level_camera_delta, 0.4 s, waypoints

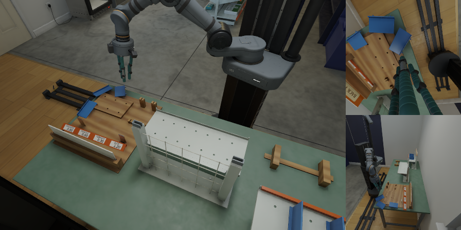R -270 652 841, -12 98 -15, 7 16 98, 28. Base. Camera 768, -2 75 66, 100 3 0

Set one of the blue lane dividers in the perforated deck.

R469560525498525489500 B500500500
